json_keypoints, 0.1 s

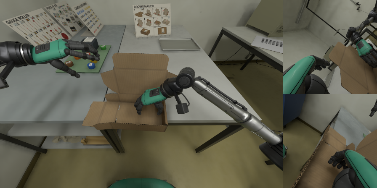R 442 -36 781, -1 -1 -100, 10 99 -1, 70, tips 15 4 124, 21 89 126, 4 89 125, -13 90 122, -28 92 108. L 525 203 965, 38 -51 -77, -14 79 -60, 96, tips 15 12 123, 21 -104 125, 4 -106 126, -13 -107 122, -28 -105 102. Base. Head 0 34. Camera 194 0 1187, 66 0 -75, 0 -100 0
{"right": {"points": [442.5, -34.3, 900.8, 437.2, -80.6, 781.3, 446.4, 9.0, 780.2], "thumb": [14.9, 4.0, 124.1], "index": [21.2, 88.9, 125.6], "middle": [4.0, 89.4, 125.1], "ring": [-12.6, 90.1, 121.5], "little": [-27.6, 91.6, 108.4]}, "left": {"points": [479.1, 265.2, 1056.8, 516.6, 249.1, 929.9, 533.1, 157.7, 999.4], "thumb": [14.8, 12.4, 122.9], "index": [21.2, -103.9, 124.8], "middle": [4.2, -106.2, 125.7], "ring": [-12.5, -106.7, 121.8], "little": [-28.1, -104.6, 102.1]}, "base": [0.0, 0.0, 0.000], "head": [-0.002, 0.601]}

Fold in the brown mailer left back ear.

{"right": {"points": [442.7, -32.4, 885.4, 437.4, -78.5, 765.9, 446.6, 11.0, 764.9], "thumb": [15.1, 3.5, 124.0], "index": [21.3, 88.8, 125.6], "little": [-27.7, 91.7, 108.6]}, "left": {"points": [482.1, 280.4, 1024.5, 527.8, 255.6, 901.8, 526.2, 165.1, 974.3], "thumb": [14.9, 11.9, 123.7], "index": [21.2, -105.7, 124.6], "middle": [4.2, -106.4, 125.7], "ring": [-12.5, -106.9, 121.7], "little": [-28.0, -104.0, 102.8]}}
